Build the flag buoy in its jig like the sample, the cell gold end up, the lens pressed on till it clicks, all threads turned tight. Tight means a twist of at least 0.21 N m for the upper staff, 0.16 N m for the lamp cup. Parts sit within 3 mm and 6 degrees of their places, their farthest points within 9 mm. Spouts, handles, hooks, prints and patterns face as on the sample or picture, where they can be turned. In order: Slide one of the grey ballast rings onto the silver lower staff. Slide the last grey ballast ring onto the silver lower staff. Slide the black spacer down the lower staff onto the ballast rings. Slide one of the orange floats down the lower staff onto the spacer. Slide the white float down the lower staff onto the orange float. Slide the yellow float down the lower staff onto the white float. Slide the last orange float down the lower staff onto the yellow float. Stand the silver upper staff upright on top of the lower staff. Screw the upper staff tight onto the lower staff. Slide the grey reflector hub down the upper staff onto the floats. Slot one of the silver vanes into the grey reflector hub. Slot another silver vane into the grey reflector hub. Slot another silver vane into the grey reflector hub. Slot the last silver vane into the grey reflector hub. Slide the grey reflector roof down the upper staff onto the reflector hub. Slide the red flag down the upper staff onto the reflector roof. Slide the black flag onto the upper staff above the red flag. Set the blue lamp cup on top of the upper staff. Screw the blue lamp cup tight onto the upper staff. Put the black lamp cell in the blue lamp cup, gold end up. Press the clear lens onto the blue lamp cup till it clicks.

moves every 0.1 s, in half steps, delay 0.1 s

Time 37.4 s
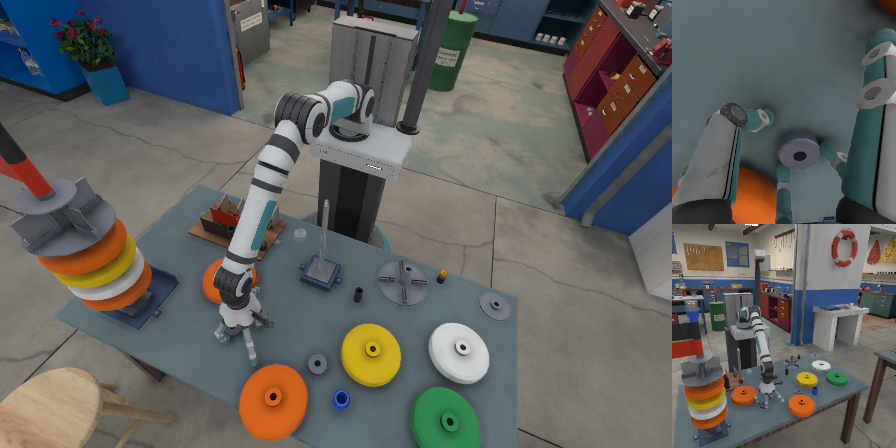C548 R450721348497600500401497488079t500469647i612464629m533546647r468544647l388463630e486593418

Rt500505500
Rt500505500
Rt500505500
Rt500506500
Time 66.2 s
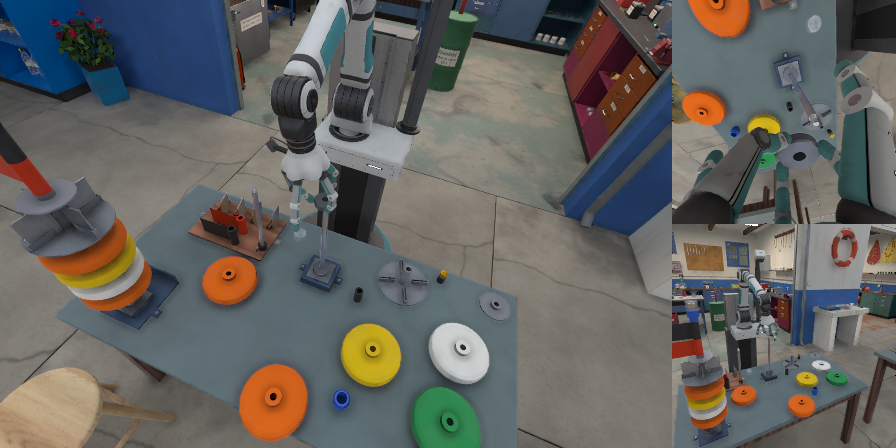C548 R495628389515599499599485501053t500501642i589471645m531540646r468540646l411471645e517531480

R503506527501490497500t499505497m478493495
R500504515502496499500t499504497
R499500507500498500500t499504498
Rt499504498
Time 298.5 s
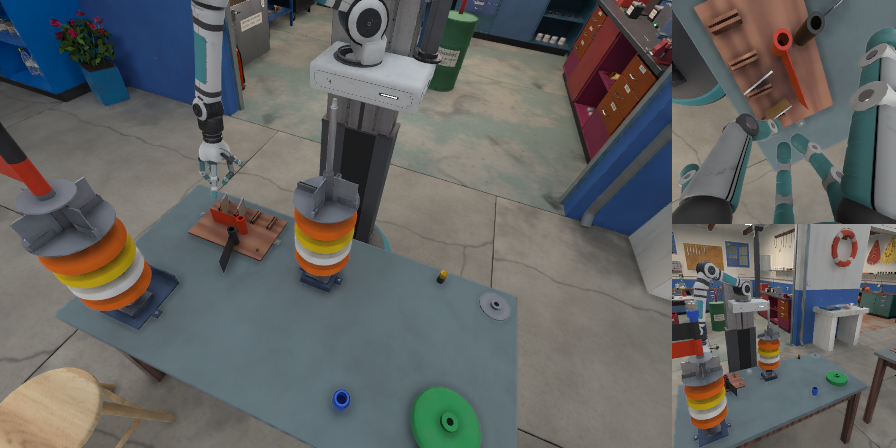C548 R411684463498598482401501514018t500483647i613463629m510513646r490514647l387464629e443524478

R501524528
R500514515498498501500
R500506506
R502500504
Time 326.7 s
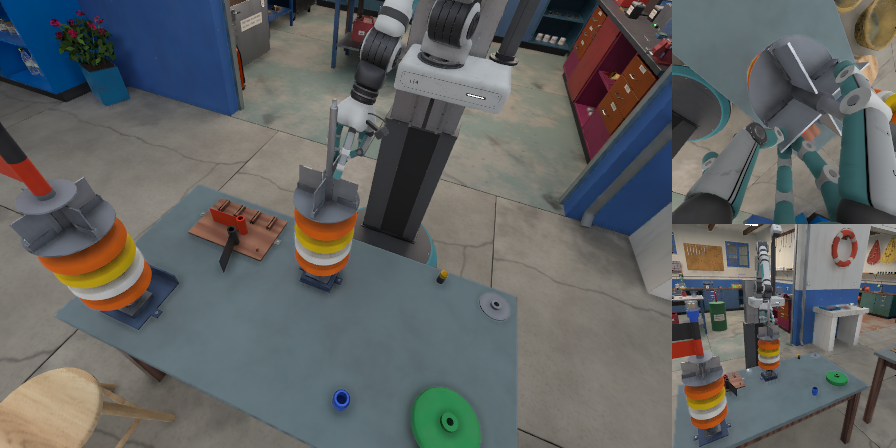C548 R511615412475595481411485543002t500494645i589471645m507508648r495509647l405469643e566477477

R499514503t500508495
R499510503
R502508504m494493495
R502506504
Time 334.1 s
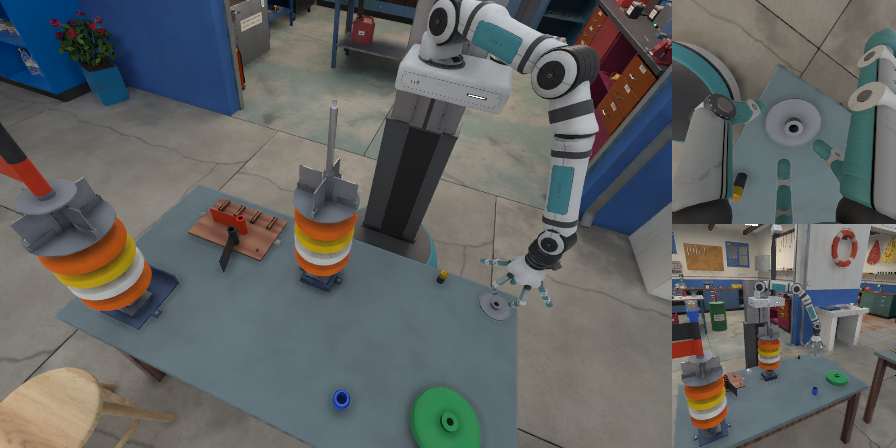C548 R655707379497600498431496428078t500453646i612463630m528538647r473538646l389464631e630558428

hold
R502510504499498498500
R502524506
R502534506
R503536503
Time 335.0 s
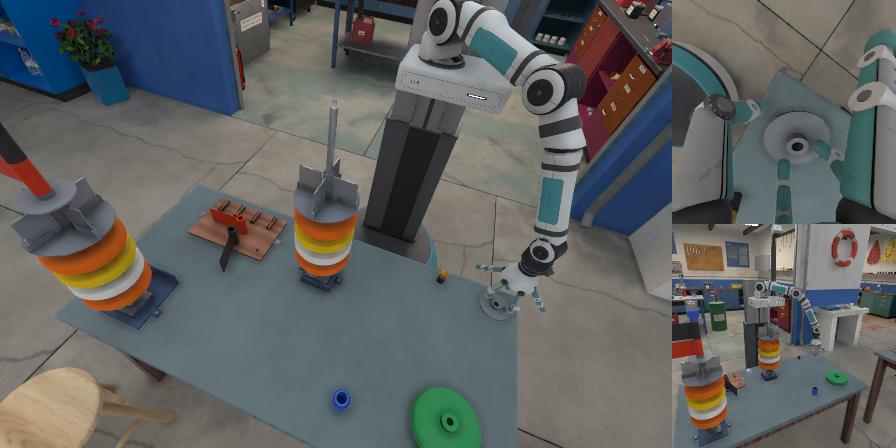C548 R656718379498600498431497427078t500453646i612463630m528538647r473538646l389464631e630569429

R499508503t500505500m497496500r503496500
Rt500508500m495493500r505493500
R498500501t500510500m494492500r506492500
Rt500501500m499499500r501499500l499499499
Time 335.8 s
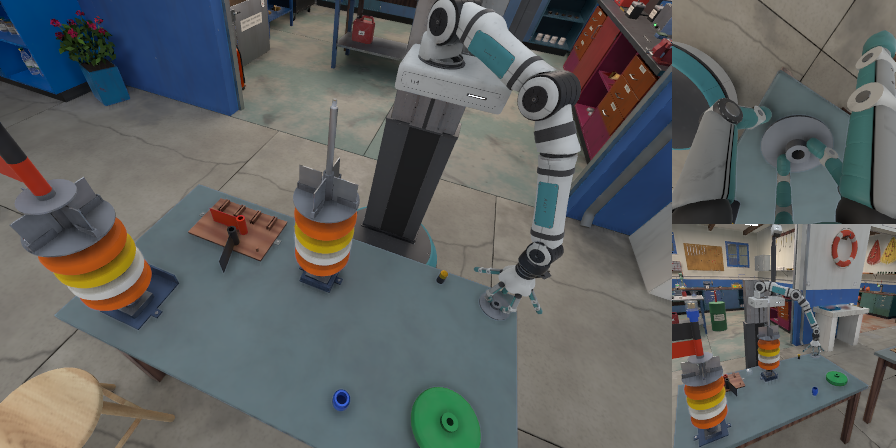C548 R656721379498600498431497427058t500464646i610464632m522530646r477530646l390464631e630572430

Rt500502500i496501503m497498500r503498500l504501503
Ri497501502l506502504
Ri496501503m497498500l506502504
Rt500502500i496501503m497497499r503498499l505502503
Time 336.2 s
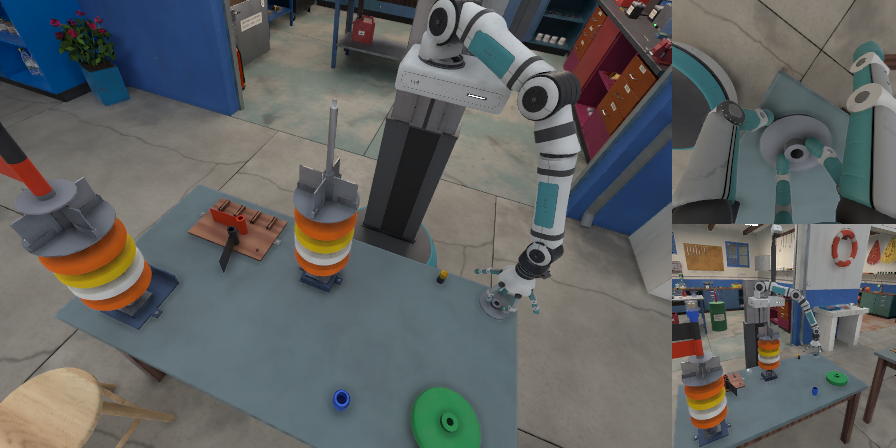C548 R656721379498600498431497427054t500467645i605466636m522528646r478528646l396466636e630572430

Ri496501503r504497499l504501503
hold
Rt500501499m496498499
Rt500497501i512496490m498502501r502501501l488496491
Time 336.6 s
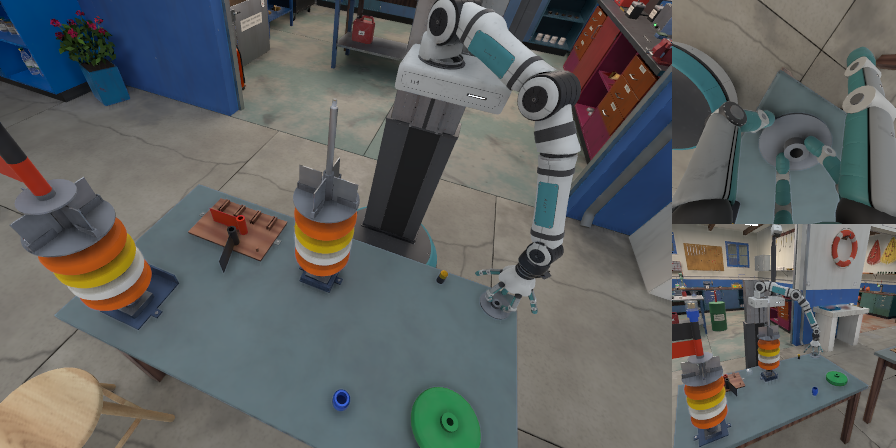C548 R656721379498600498431497427051t500469645i600467639m522526646r478527646l401468640e630572430

R499494503l488496491
R499484503i509497492m497502501l490497492
R499476503i505499496r503500500l494498495
R498476501m496500499r504500499
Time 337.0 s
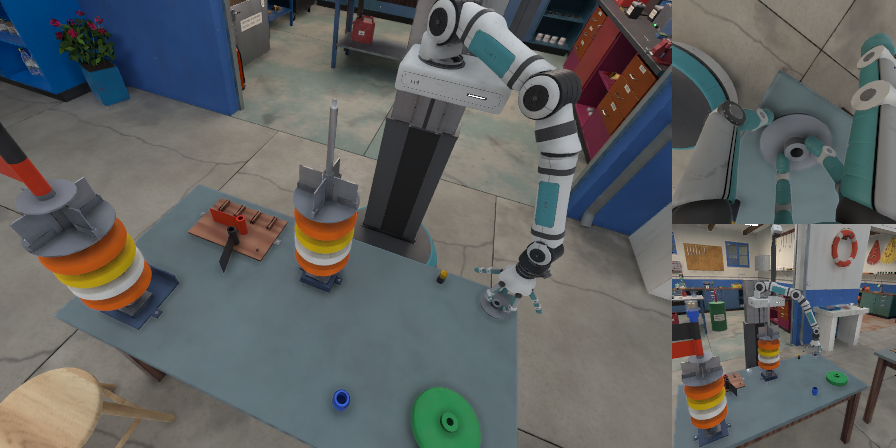C548 R656720380498600498431497427054t500466646i611464631m522528647r478528647l391464633e630571430

R498480501m496500499
R499488503r504499499
R501492502m496500499r505499499
Rm495500499
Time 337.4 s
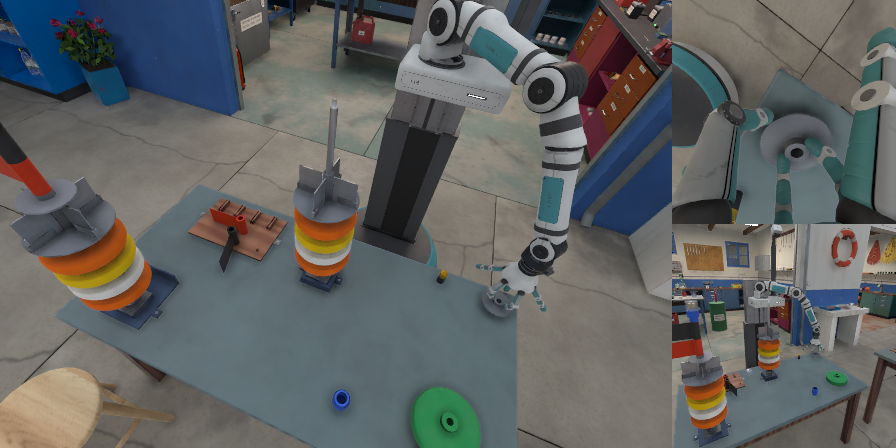C548 R656716380498600498431497427054t500466646i613464629m522528647r478529647l389464631e630567429

Rr505498499
hold
Rm495499498r506498498
R496494502r506498498
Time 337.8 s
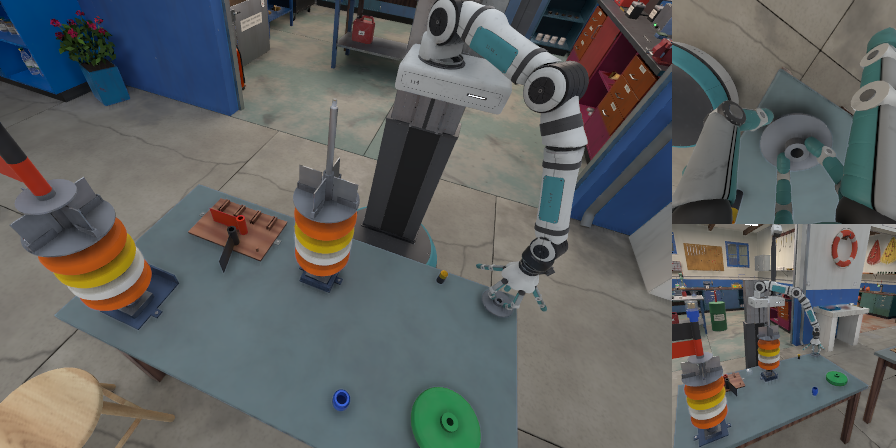C548 R656716380498600498431497427054t500466646i613464629m521528647r479528647l389464631e630567429

R488484503m494499498
R476468506r506498498
R460446508
R444426510m493499499
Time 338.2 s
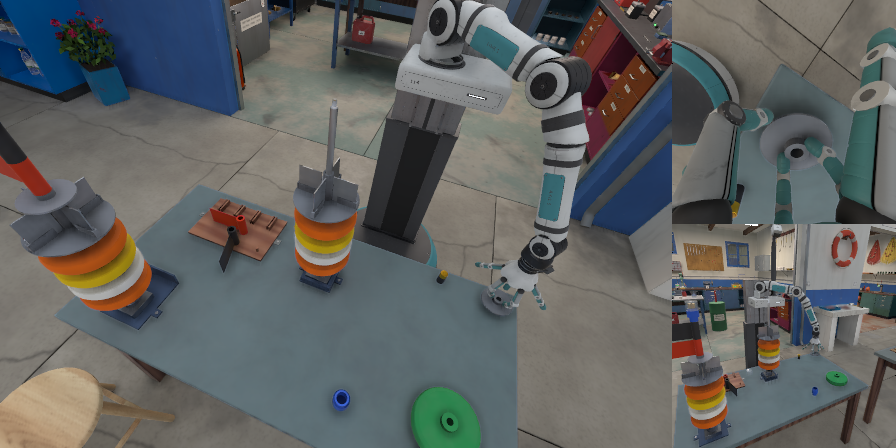C548 R653712380498600497431497427053t500466646i613464629m521528646r479528647l389464631e628559428

R436414512r507498498
R432412513
R430410514
R430410514m492499499
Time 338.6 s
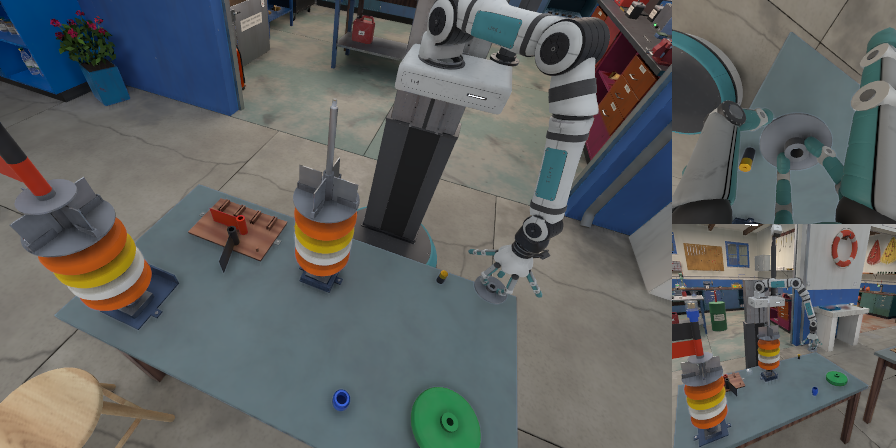C548 R641696382498600497431497427053t500466646i613464629m521528647r479528646l389464631e623543426

R432410513
R432412513
R432412513r508498498
R432410513r508498499
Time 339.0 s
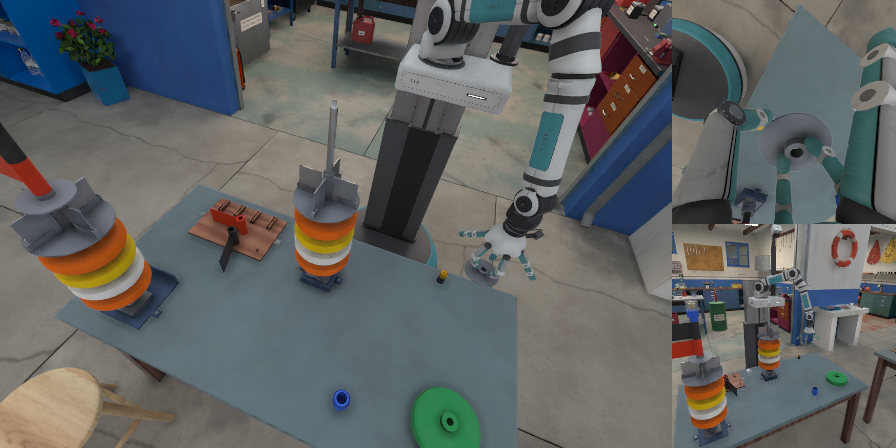C548 R626678384498600497432497427053t500466646i613464629m521527647r479528646l389464631e613523429

R432410513m492499498
R432410513m491499498
R432412513r509498498
R431412511
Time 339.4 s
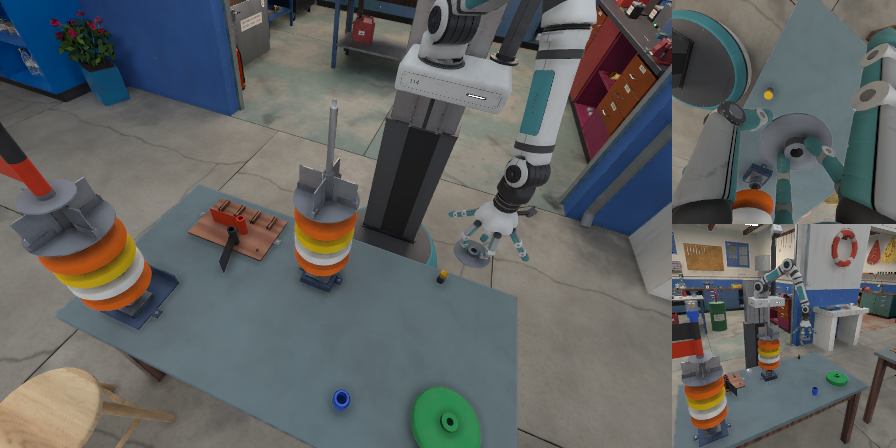C548 R612659387498600497432497427053t500466646i613464629m521527647r479528647l389464631e602506436

R431412511
R432410513m491500497
R430410514r509497497
R430412514r510497497
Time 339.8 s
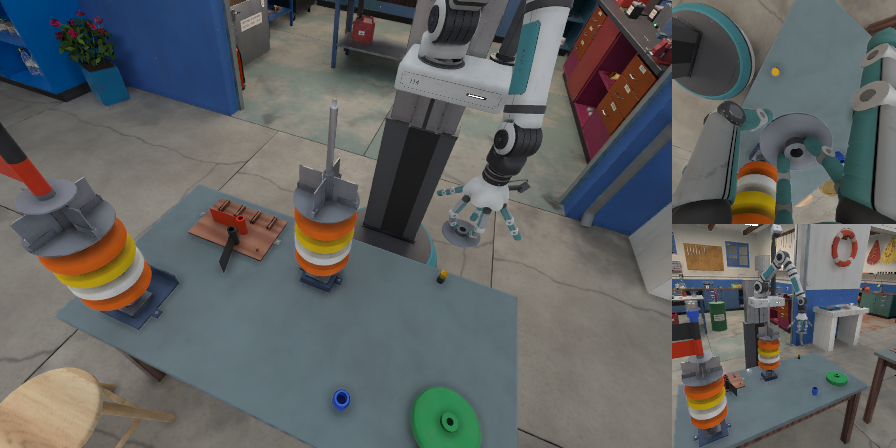C548 R596638389498600497431497427053t500466646i613464629m521527647r479528647l389464631e591489450

R429412512
R431410511m490500498
R432410513
R432412513r510498497
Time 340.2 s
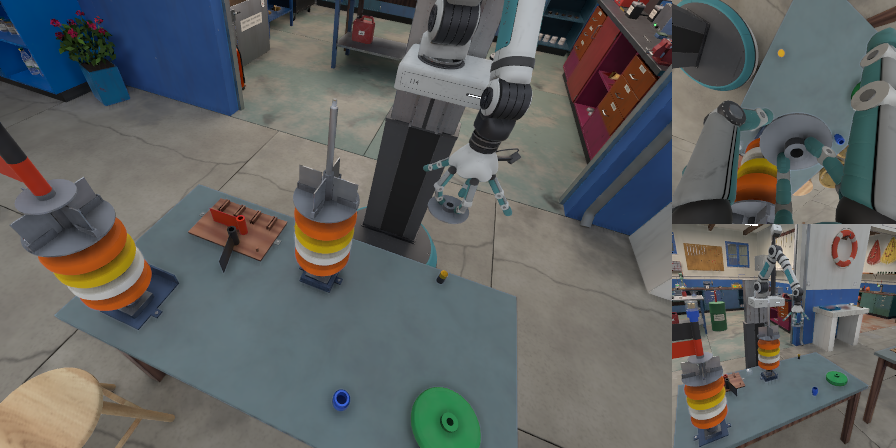C548 R581619392498600497431497427053t500466646i613464629m521528646r479527647l389464631e584480464

R432412513
R433410511
R433408511m489499498
R434410512
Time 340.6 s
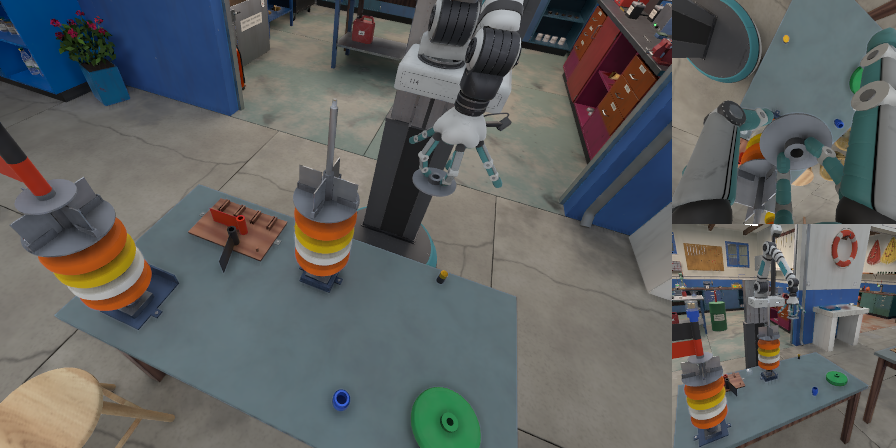C548 R567600394498600497431497427053t500466646i613464629m521528646r479527647l389464631e581474476

R432410513
R430410514m489499498r511498497
R428412515
R426416515
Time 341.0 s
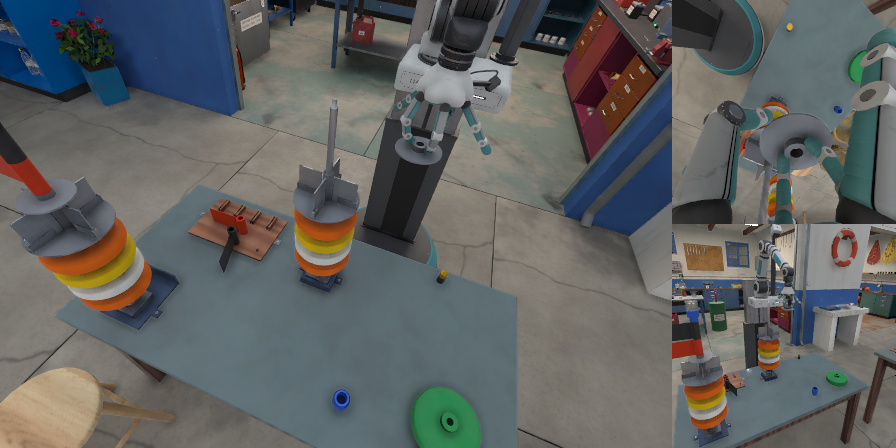C548 R552581396498600497432497427053t500466646i613464629m521528647r479527647l389464631e580472485

R424420514m488499498
R419424514
R411434515
R406448518m488499497
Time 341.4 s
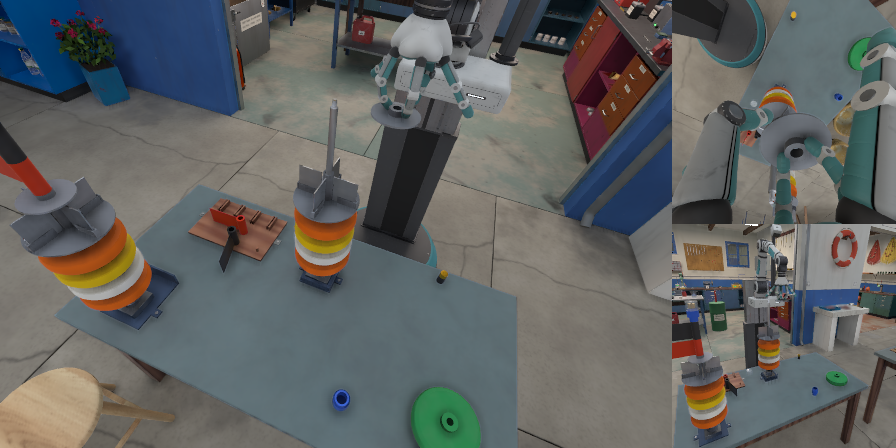C548 R538567398498600497432497427053t500466646i613464629m521528647r479527647l389464631e579471488

R404470518r512498496
R411488515
R429500512
R450504510r512498497
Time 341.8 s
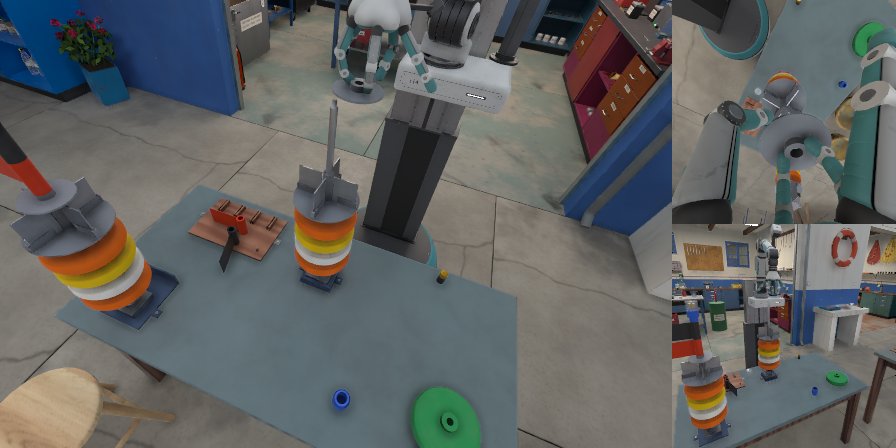C548 R518559401499600497431497427053t500466646i613464629m521528647r479527646l389464631e574473486

R471504508m488499496
R485502506
R495500504r513498497
R497500503
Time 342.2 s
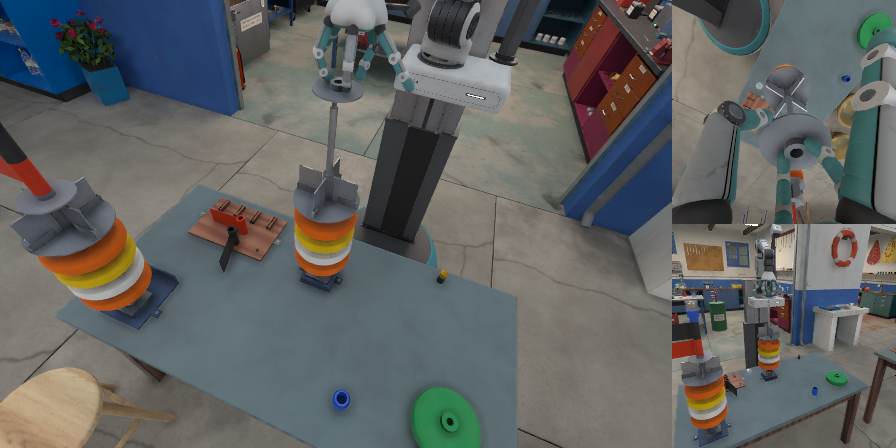C548 R510560403498600498432497427053t500466646i613464629m520527646r479528646l389464631e571474484

hold
Rm488500497
hold
hold
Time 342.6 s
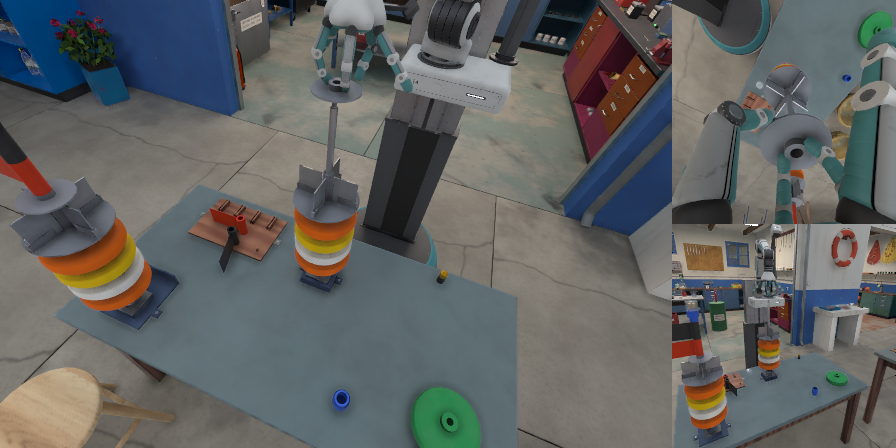C548 R510561403498600498431497427053t500466646i613464629m520527646r479528647l389464631e570474484

hold
Rm487499497
R502498504r514496496
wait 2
R498508501
R497516499
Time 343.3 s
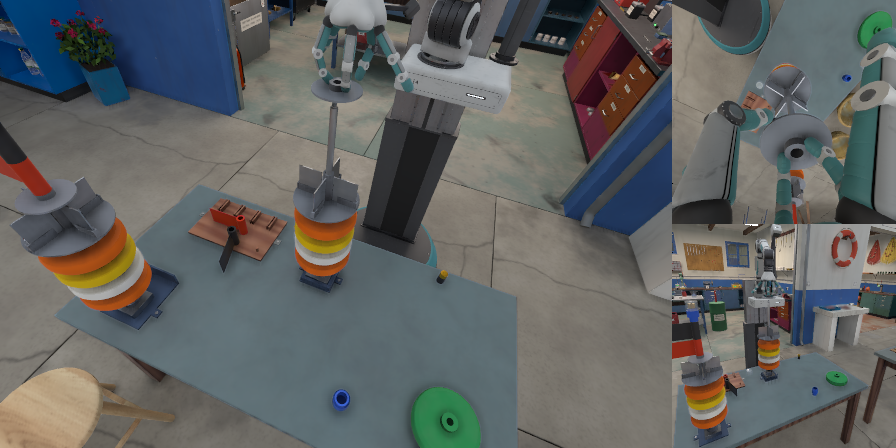C548 R510561403498600498431497427053t500466646i613464629m521528646r480528647l389464631e571474484

R496522500501500502500
R498520501m486499497
R499522503
R499522503
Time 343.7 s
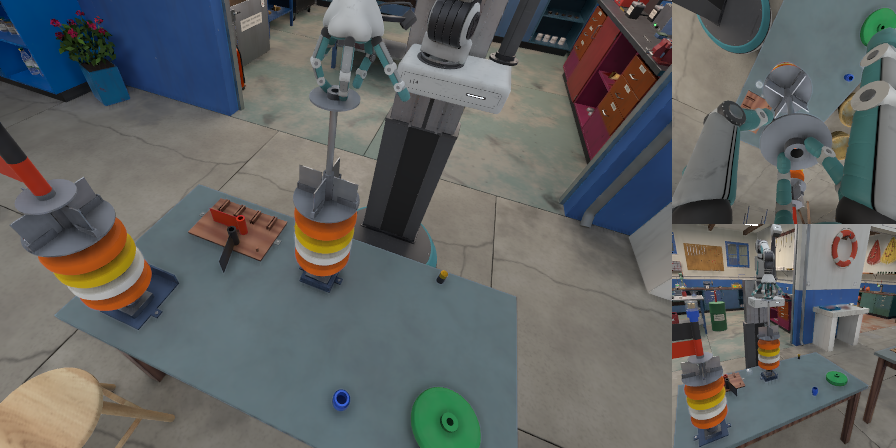C548 R510566402497600498431497427053t500466646i613464629m521528647r480528647l389464631e569474482

R499526503m486499497
R501532502498500501500
R502542504492500508500
R502548504485500515500
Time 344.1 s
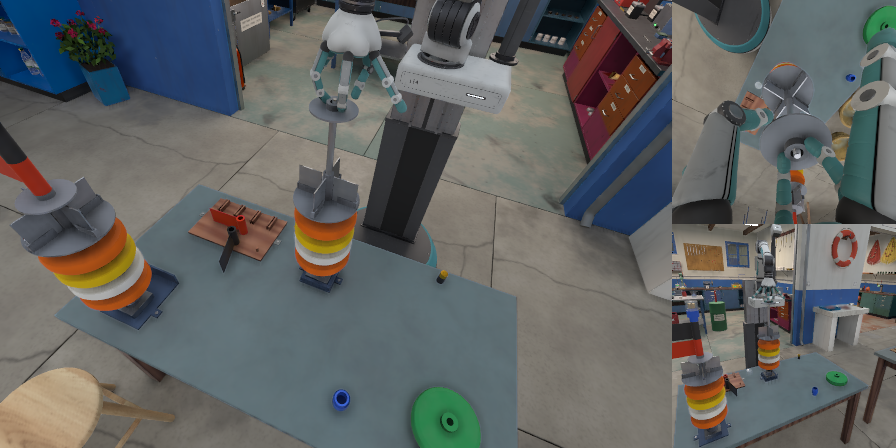C548 R510571402497600498431496427053t500466646i613464629m521528647r480528647l389464631e569475481

R502548506480500519500r514496497
R502546506476500521500
R502546506477500523500m485499496
R502552506478500520500m485499497
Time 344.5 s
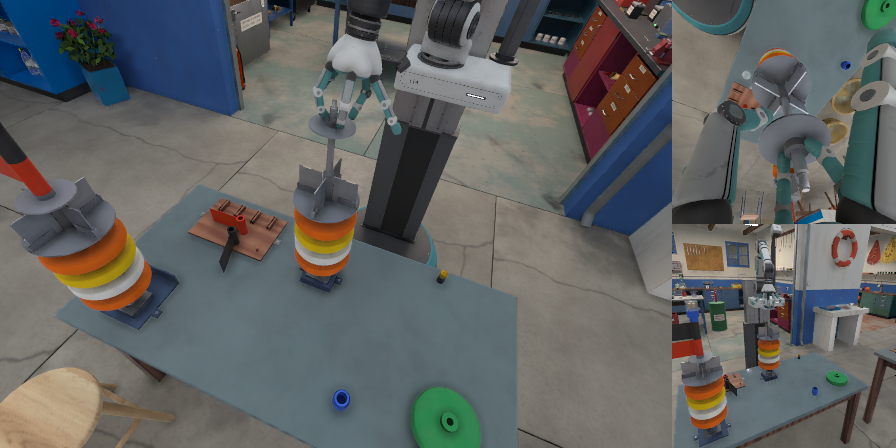C548 R510582402485598485433478429052t500466646i613464629m521527647r480527647l389464631e572473485

R502566504486500512500
R499582503493500505500r515497495
R499590503m485499496
R499584503
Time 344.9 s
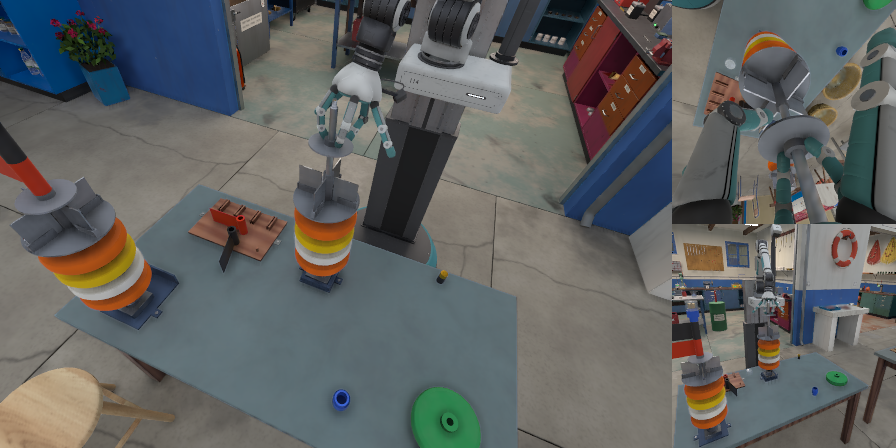C548 R510596402475593474436464432052t500466646i613464629m521528647r480527647l389464631e571474483

R499566503r515498495
R499548503
R499528503
R501514502r515499496
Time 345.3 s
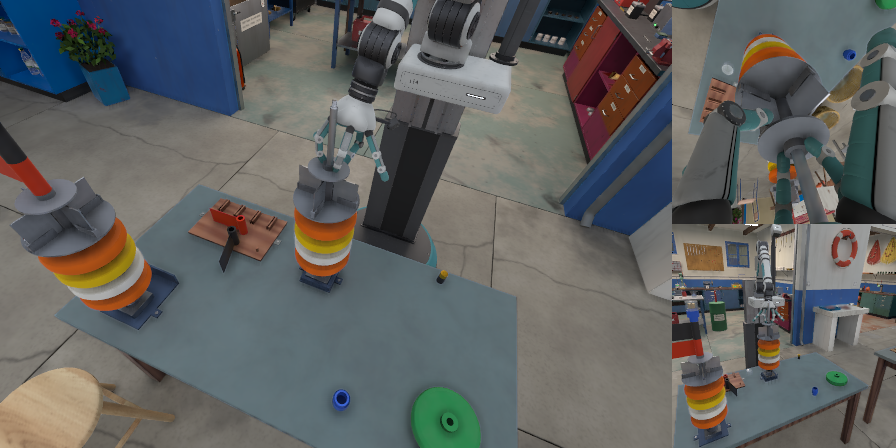C548 R510611402475593474436464432052t500466646i613464629m521528647r480527646l389464631e565478475

R501504502m484499496
R500502504
R499502503m484499496
hold
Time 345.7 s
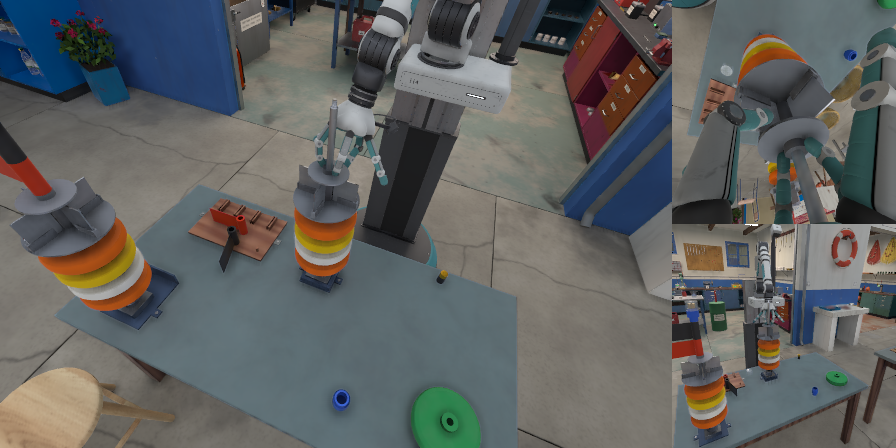C548 R510612402475593474436464432053t500466646i613464629m520528647r480527646l389464631e564478474

hold
Rm484498495
hold
hold
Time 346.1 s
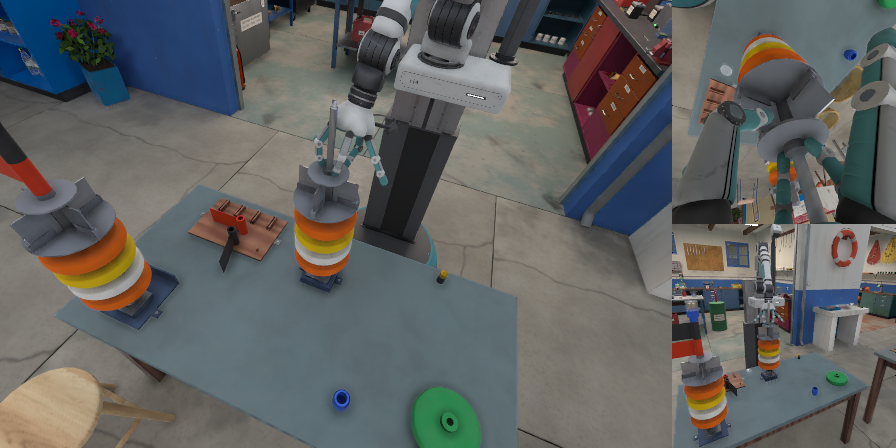C548 R510613402475593474436464432053t500466646i613464629m520528647r480527646l389464631e564478474

Rt500499500m485499496r515500496
Rt500495500m487502496r513503496
Rt500492500m490506497r510507497
Rt500491500m493510497r507510497
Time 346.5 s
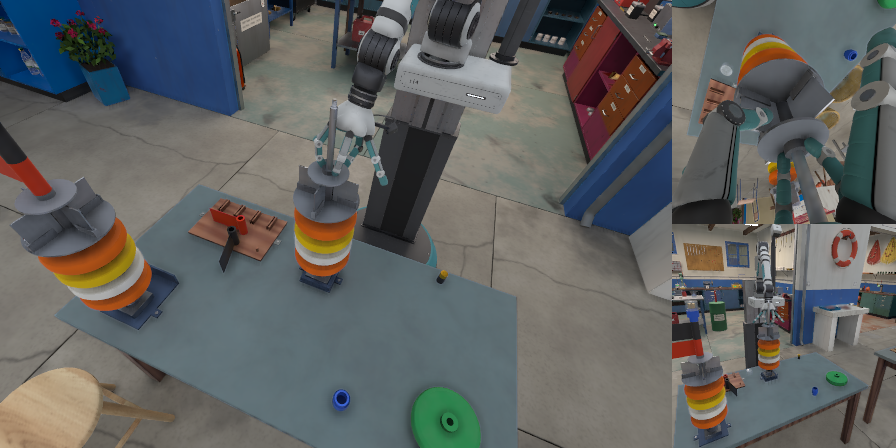C548 R510613402475593474436464432054t500464646i613464629m520528646r480528646l389464631e564478474

Rm494510498r506510498
R498494501m495509499r505508499
R498482501m495507499r504507499
R500466504t500499500m495506500r504506500
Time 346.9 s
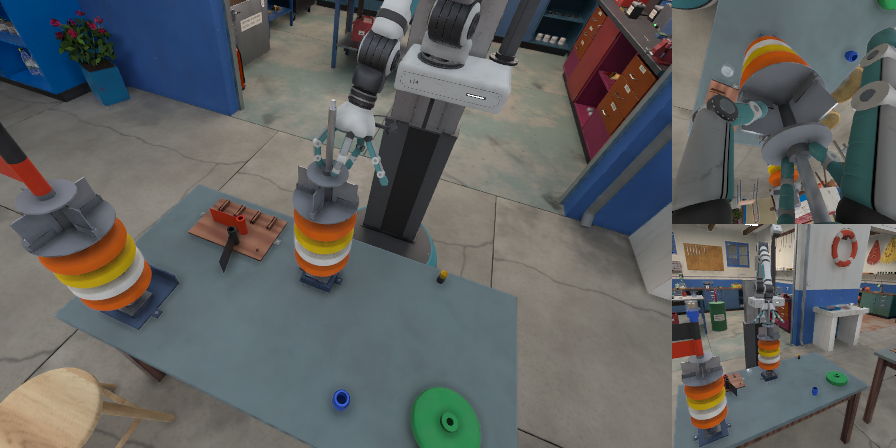C548 R510613402475593475436464432071t500455646i613464629m522537645r480537645l389464631e564478474

R511452515
R523448529t500502500m502501501r497500501
R539462551t500505500m505498501r494497501
R547484571502498499500t500509500m506497501r494496501
